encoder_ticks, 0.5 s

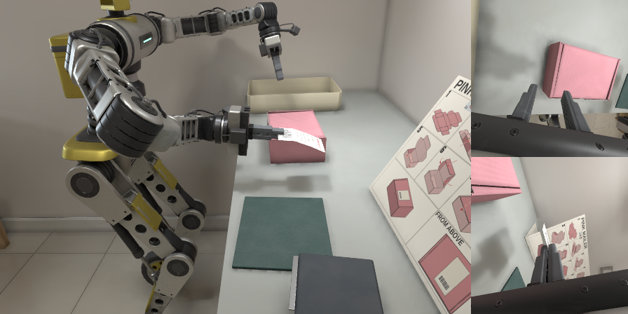R joints 66 57 -111 132 -35 -84 19, 461 -207 911, 99 -4 -9, 9 0 100, 0. L joints 88 52 -80 104 93 -77 51, 484 171 959, 20 -31 -93, -3 -95 31, 40. Torso joints 362. Base. Camera 424 -977 1230, -8 89 -44, 100 6 -6
2804,2700,790,3547,1655,1087,2264,0,3044,2643,1140,3227,3102,1176,2630,40,362,0,0,2048

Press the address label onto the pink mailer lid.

2783,2374,845,3432,1746,934,2178,0,3082,2406,1082,3059,3046,1100,2707,31,362,0,0,2048
